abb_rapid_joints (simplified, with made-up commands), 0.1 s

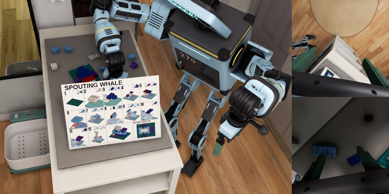R joints -41 134 60 114 100 -73 39, 459 -231 85, 0 -1 -100, 40 -92 1, 75. L joints 151 34 -106 45 107 -114 -86, 583 396 380, 0 0 -100, 100 -10 0, 110. Torso joints 415. Base. Camera 1285 542 1296, -55 -39 -74, -63 77 6
T_ROB_R: MoveAbsJ [-41.1,133.8,60.3,114.1,99.6,-73.2,38.7], v10, fine, tool0;
T_ROB_R: g_MoveTo 75.3;
T_ROB_L: MoveAbsJ [150.8,34.2,-105.7,44.6,107.1,-113.6,-85.6], v10, fine, tool0;
T_ROB_L: g_MoveTo 110.0;
Set_torso [414.6];
Set_base [0.0,0.0,0.0];

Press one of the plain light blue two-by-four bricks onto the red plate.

T_ROB_R: MoveAbsJ [-43.3,138.4,61.6,113.7,99.3,-71.4,55.1], v300, fine, tool0;
T_ROB_L: MoveAbsJ [150.7,34.3,-105.6,44.7,107.1,-113.6,-85.5], v10, fine, tool0;
